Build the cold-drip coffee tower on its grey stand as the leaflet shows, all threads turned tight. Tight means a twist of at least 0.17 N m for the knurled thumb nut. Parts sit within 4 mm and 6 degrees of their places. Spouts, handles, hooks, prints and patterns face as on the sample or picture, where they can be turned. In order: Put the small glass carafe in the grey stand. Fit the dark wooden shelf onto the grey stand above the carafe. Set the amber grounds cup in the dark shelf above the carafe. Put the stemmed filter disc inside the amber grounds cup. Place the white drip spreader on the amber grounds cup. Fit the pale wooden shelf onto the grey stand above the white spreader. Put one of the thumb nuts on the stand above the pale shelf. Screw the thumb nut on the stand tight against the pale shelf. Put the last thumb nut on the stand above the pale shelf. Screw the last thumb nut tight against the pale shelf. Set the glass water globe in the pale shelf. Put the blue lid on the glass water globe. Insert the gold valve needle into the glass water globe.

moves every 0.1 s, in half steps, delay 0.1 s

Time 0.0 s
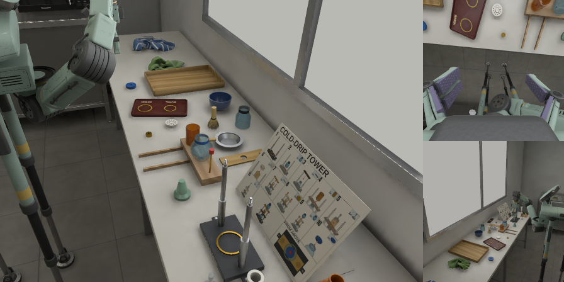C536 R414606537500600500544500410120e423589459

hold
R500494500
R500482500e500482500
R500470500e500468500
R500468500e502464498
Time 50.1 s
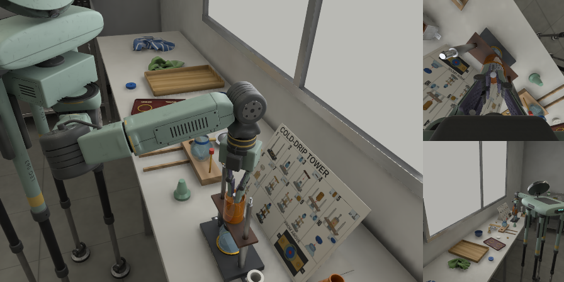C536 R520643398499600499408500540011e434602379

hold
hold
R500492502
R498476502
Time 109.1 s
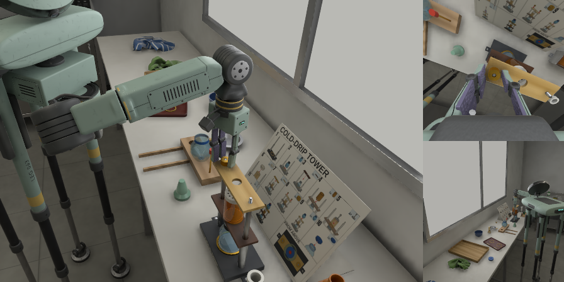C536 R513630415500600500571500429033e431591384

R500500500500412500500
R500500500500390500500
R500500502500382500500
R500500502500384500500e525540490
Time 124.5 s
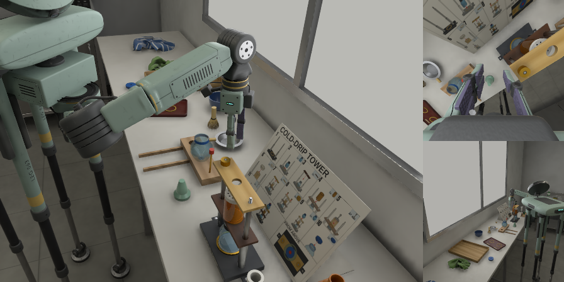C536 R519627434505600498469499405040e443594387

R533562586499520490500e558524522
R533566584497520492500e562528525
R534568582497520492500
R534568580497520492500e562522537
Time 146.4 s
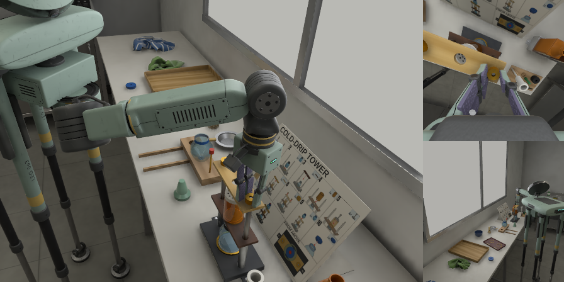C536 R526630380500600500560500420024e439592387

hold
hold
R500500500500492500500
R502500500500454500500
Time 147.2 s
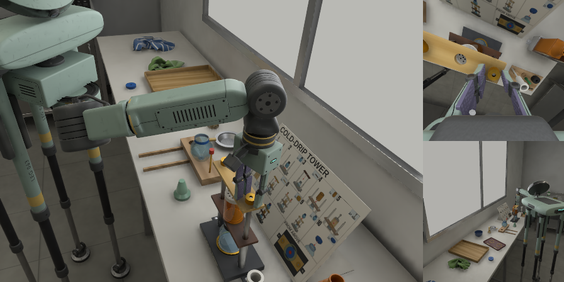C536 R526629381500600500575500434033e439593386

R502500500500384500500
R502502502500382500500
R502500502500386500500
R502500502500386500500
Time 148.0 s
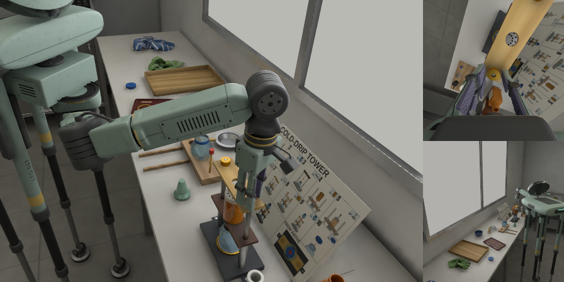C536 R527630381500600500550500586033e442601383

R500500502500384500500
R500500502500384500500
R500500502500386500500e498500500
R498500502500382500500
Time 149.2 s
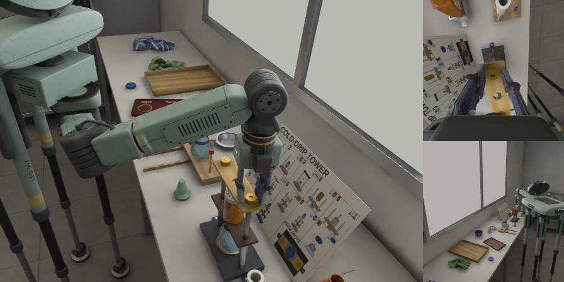C536 R526630381500600500404500471033e443604382

R498498498500384500500
R500500498500384500500
R500502498500392500500
R500500498500432500500
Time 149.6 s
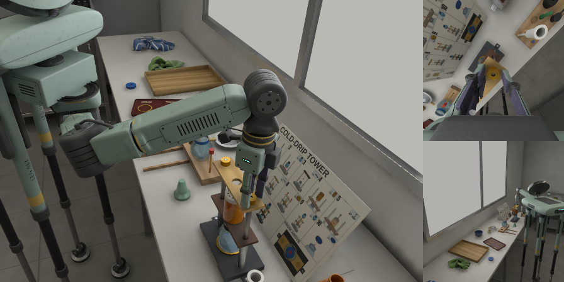C536 R526630381500600500457500410033e443603382

R500498500500474500500
hold
R500500500500500500486
hold
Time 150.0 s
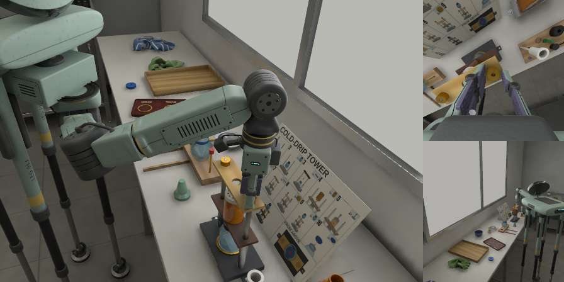C536 R526629381500600500486500401033e443604382

hold
hold
R500500500
hold
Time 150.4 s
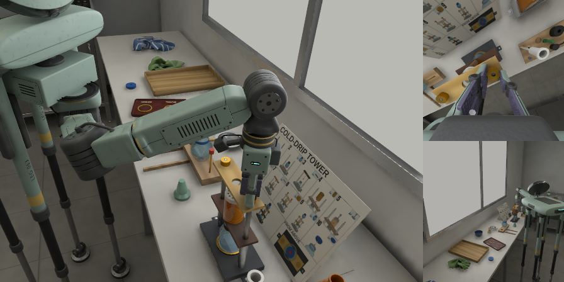C536 R526629381500600500486500401024e443604382

R500500500500500500493
R500500500500500500504
hold
hold
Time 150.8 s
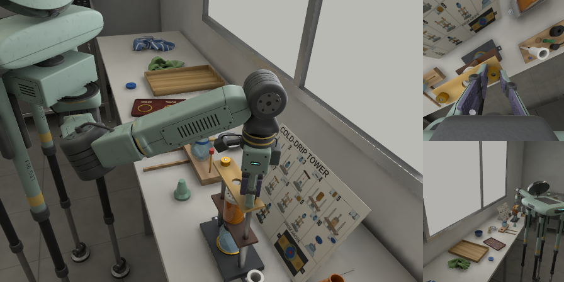C536 R526629381500600500486500401024e443604382

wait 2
R500500500500546500500
R500500502500592500500
R500500502500614500500
R500500500500614500500
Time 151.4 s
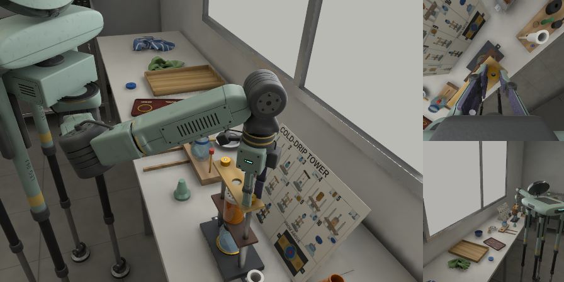C536 R526630381500600500448500415024e443603382

R500500500500618500500
R500500500500616500500
R500500500500616500500
R500500498500616500500
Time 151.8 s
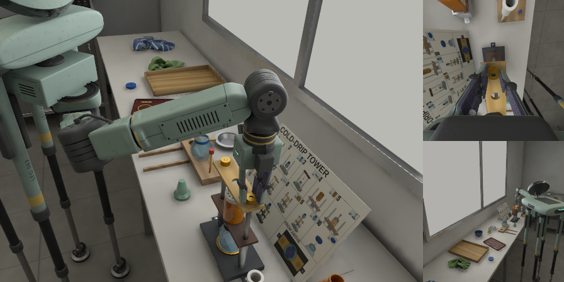C536 R526630382500600500402500482024e442601383

R500500498500614500500
R500500498500616500500
R498500498500616500500e493476509
R498500498500618500500
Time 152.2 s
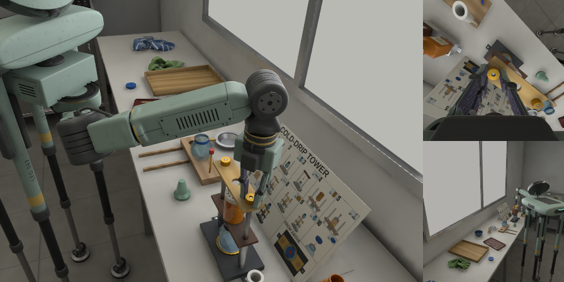C536 R527630381500600500420500560024e441597384

R498500498500616502500
R498500498500614502500
R498500498500616502500e499490506
R496500499500618502500e498498500
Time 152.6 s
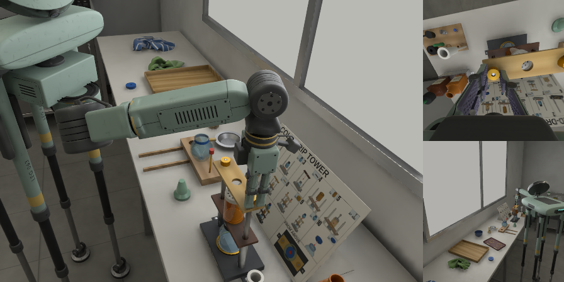C536 R527630381501600500490500600024e440593386

R496500499500616502500
R496500499500614502500e500504498
R496500499500614502500
R496500499500614502500e498498502
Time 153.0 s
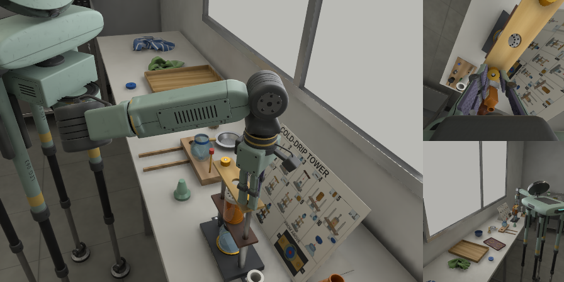C536 R527630381500600500567500575024e440592386

R496500501500618500500e498502498
R496500501500616500500
R496500501500616502500e498502498
R496500501500618502500e500504498
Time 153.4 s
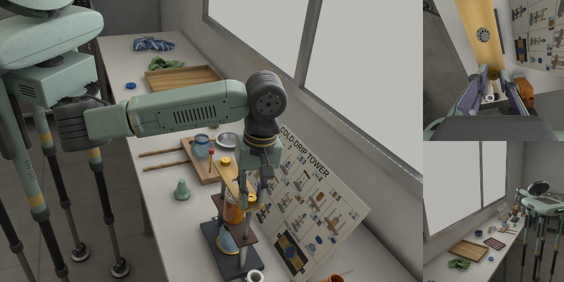C536 R527630380501600500600499501024e439592387

R496500501500616500500
R496500501500616500500e499506496
R496500503502614502500
R496500503502610500510
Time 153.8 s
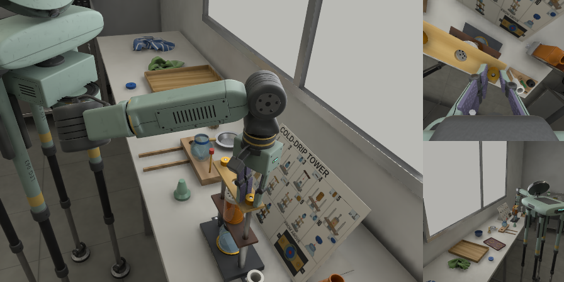C536 R526630380500600500568499427024e439592386

R496500503500570500509
R498500500500528502500
hold
R502500500500492500500
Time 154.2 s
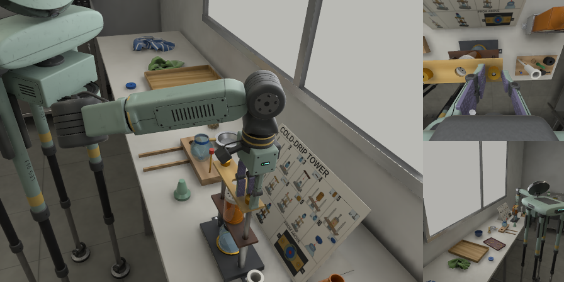C536 R526630381500600500532500405033e438591387

R500500500500452500500
R500500500500412500500
R502502500500390500500
R502502500500384500500
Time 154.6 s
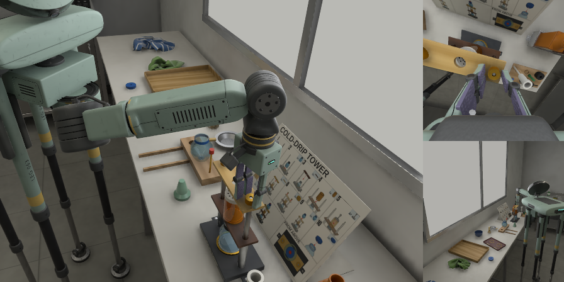C536 R526630381500600500568500426033e439592386

R502500500500382500500
R502500500500384500500
R502500500500386500500
R500500500500384500500
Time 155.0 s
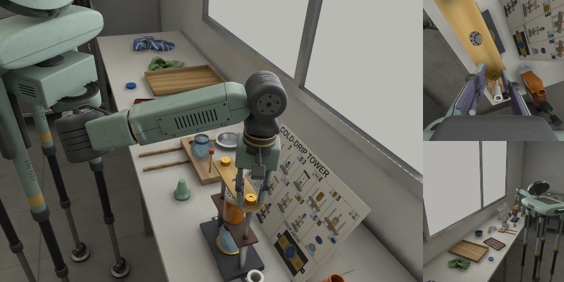C536 R526630381500600500599500511033e441597384

R502500500500382500500
R502500502500386500500
R502500502500384500500
R500500502500384500500
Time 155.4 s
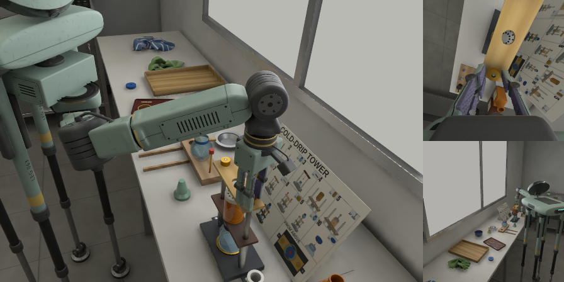C536 R527630381500600500567500574033e442600384

R500500502500382500500
R500500502500384500500
R500500502500384500500
R498500502500386500500e498498500
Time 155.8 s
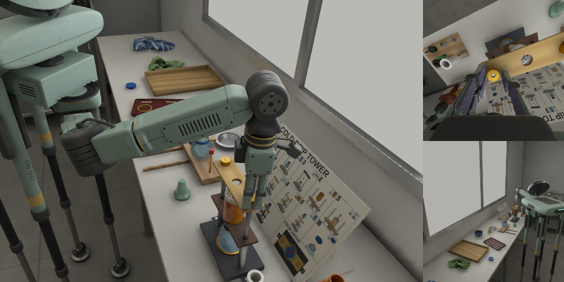C536 R527630381500600500490500600033e443603383

R498502502500384500500
R498500500500384500500
R500500500500384500500e498498500
R498500500500386500500e494490501
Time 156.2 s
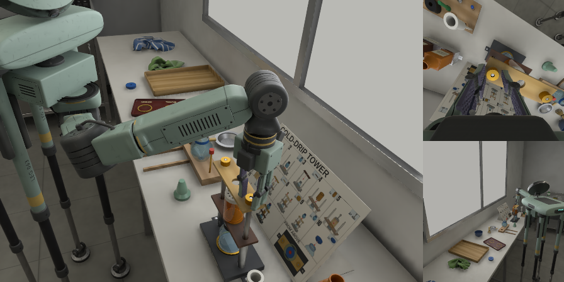C536 R527630381500600500420500560033e443603383

R498498500500384500500
R498500500500386500500
R500502500500386500500e498500500
R498500498500386500500e494488503
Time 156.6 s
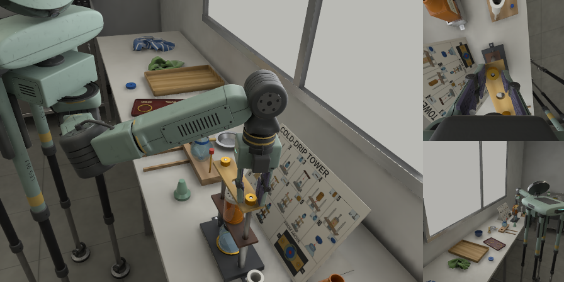C536 R526630381500600500402500481033e443603382

R498498498500384500500
R498500498500382500500
R500502498500384500500
R500500498500390500500
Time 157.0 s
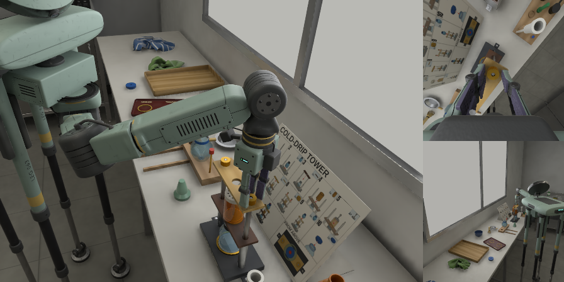C536 R526630381500600500447500415033e442603382

R500498500500430500500
R500500500500474500500
hold
R500500500500500500484
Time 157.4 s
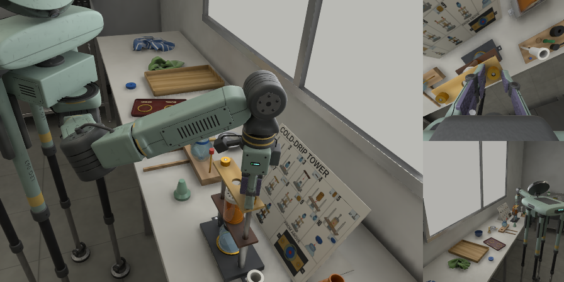C536 R526630381500600500487500401033e443605382

hold
hold
hold
hold
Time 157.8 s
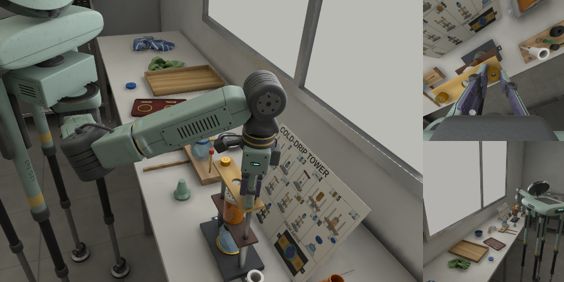C536 R526630381500600500487500401024e443605382

hold
hold
hold
R500500502500546500500
R500500502500592500500
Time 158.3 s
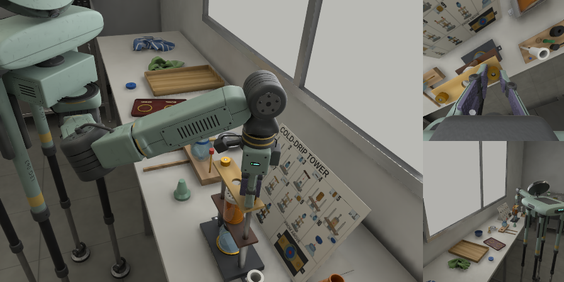C536 R526630381500600500486500401024e443605382

R500500502500614500500
R500500500500614500500
R500500500500616500500
R500500500500618500500
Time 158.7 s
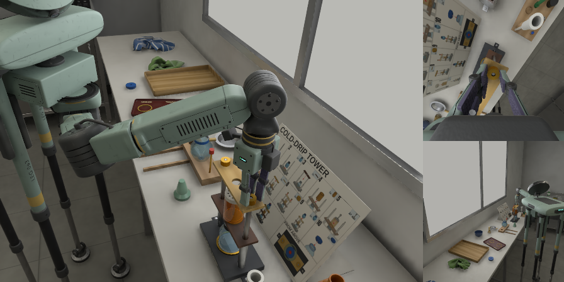C536 R526630381500600500425500434024e442602382

R500500500500618500500
R500500498500616500500
R500500498500618500500
R500500498500616500500
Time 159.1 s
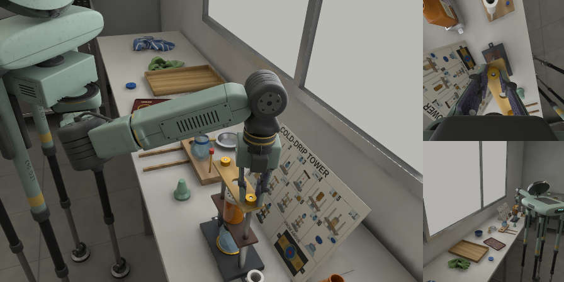C536 R527630382500600500403500523024e441598384

R497500496500614500500
R497500496500616500500
R497500496500618502500
R495500497500618502500
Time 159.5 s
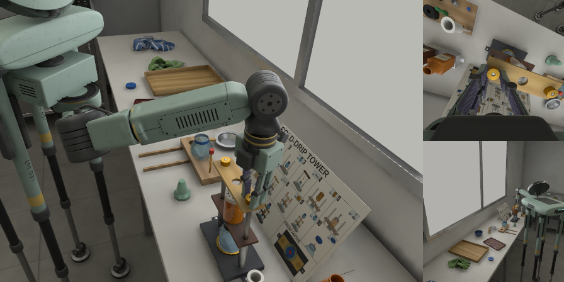C536 R527630381501600500441500581024e440596385

R496500499500618502500
R496500499500618502500e497492505
R494500499500614502500
R494500499500614502500e498496502
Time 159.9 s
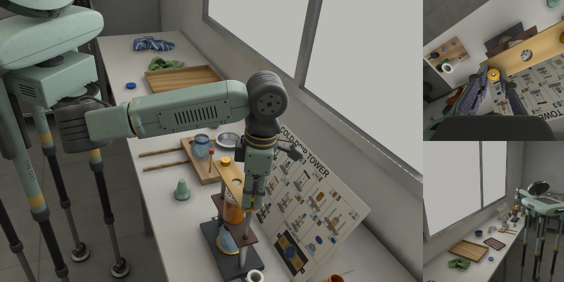C536 R527630381501600500522500598023e440593386

R494500499500614502500e501506496
R494500501502614502500
R494500501502616502500e500500498
R494500501502614502500e500502498
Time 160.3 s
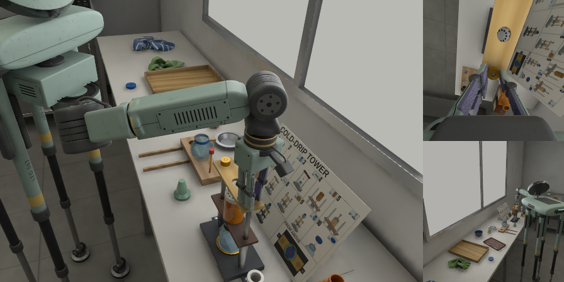C536 R527630380501600500587499550023e439593386

R494500503502616502500
R494500503500616502500e500502500
R496500503500618502500
R496500503500616502500
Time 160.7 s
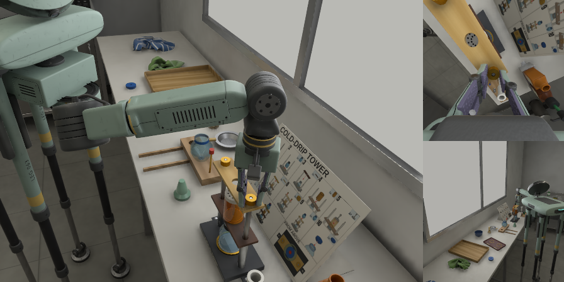C536 R526630380500600500592499460023e439592386

R496500503502614500500
R498500502502606500510e495486507
R498500502500572500509
R498500502500526502500
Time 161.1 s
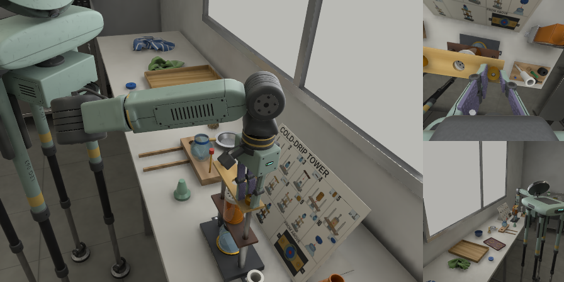C536 R526630381501600500544500410025e438589388

R500500500
R500500500500492500500
R500500498500454500500
R500500498500412500500
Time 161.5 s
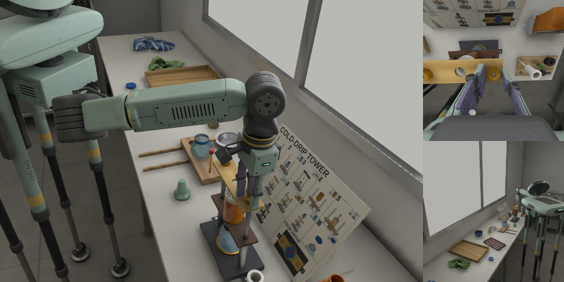C536 R526630381500600500535500406033e438589388

R502500500500390500500
R502502500500384500500
R502500500500386500500
R502500500500384500500
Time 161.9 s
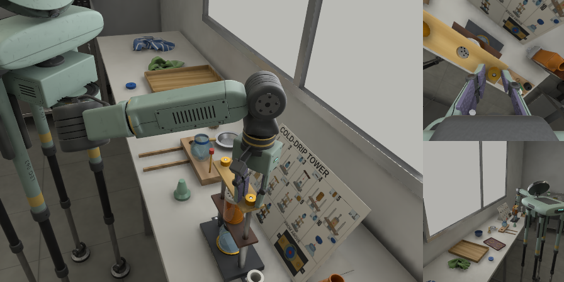C536 R526630381500600500587500451033e439593386

R502500500500384500500
R502500502500384500500
R502500502500384500500
R502500502500382500500
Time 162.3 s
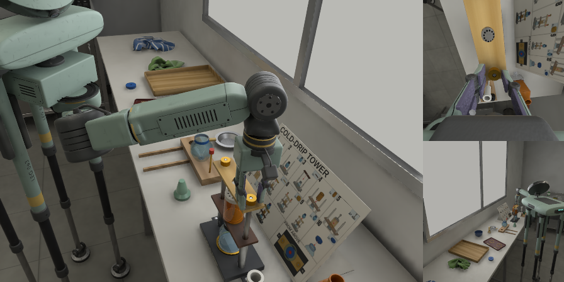C536 R526630380500600500595500531033e440597384

R502500500500384500500
R500500500500384500500
R500500502500386500500
R500500502500386500500
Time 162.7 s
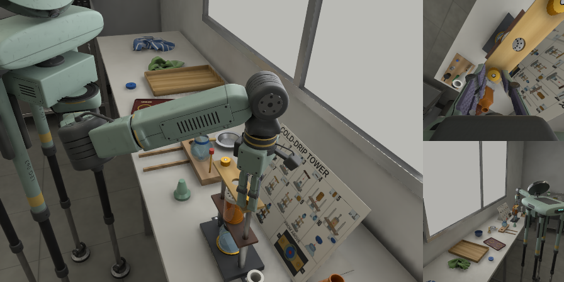C536 R527630381500600500540500592033e442600383

R500502502500386500500
R498502502500384500500
R498500502500384500500e498502498
R498500502500386500500
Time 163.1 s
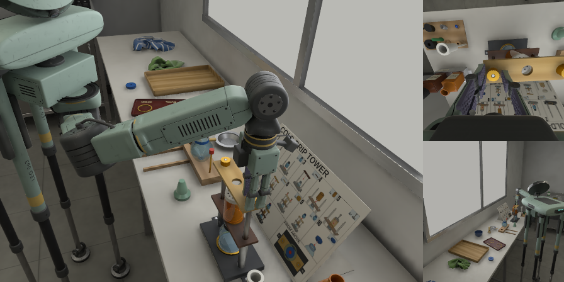C536 R527630381500600500460500591033e443603383

R498500500500384500500
R500500500500382500500
R500500500500386500500e494488503
R498500500500382500500
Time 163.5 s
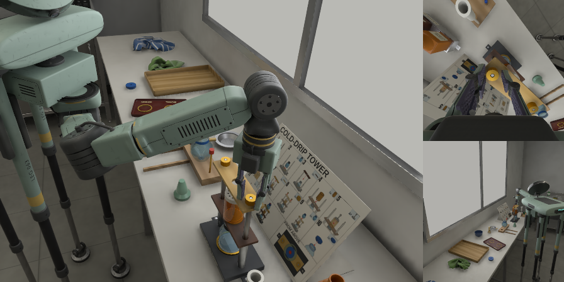C536 R526630381500600500406500533033e443604382

R496498499500384500500
R498500498500384500500
R500502498500386500500e498496500
R500500500500382500500e494488503
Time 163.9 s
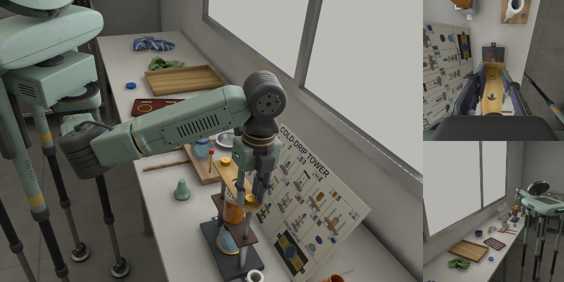C536 R526630381500600500412500453033e443604382

R498498498500384500500
R500500498500392500500
R500502498500432500500
R500500500500470500500
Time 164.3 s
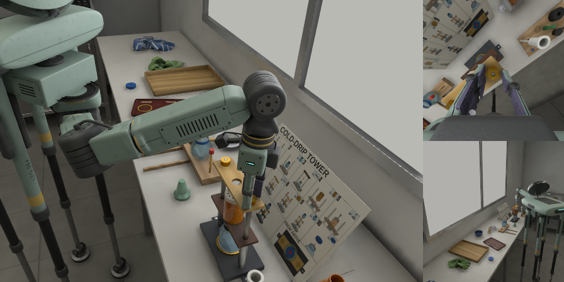C536 R526630381500600500474500404033e442603382

hold
R500500500500500500484
hold
R500500500
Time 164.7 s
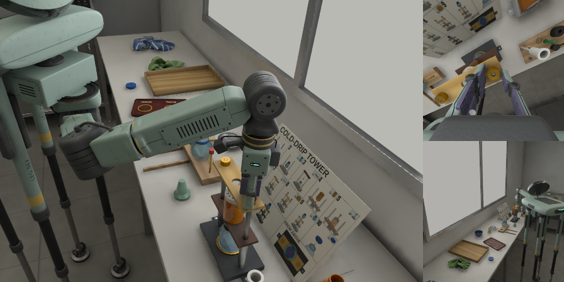C536 R526630381500600500487500401032e442604382

hold
hold
hold
R500500500500500500491
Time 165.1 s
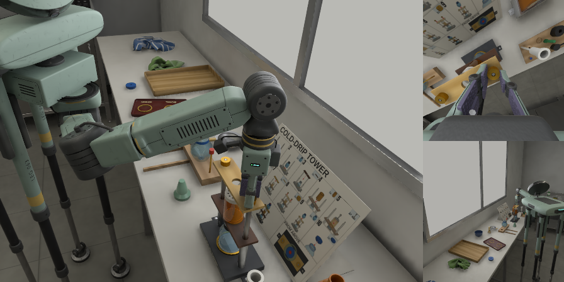C536 R526630381500600500487500401024e442604382

hold
hold
hold
hold
R500498500500546500500
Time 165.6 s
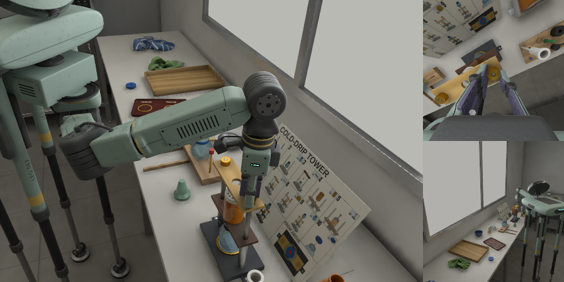C536 R526630381500600500487500401023e442604382

R500498502498592500500
R500500502498616500500
R500500500500618500500
R500500500500614500500
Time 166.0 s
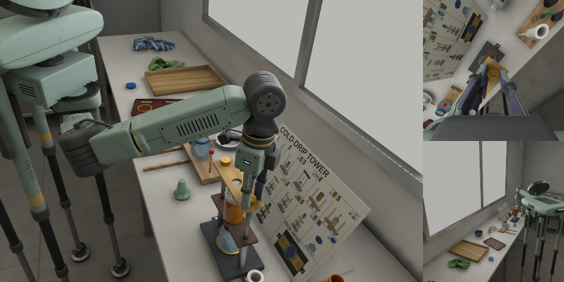C536 R526630381500600500439500421023e442602382

R500500500500618500500
R500500498500614500500
R500500498500616500500
R500500498500616500500
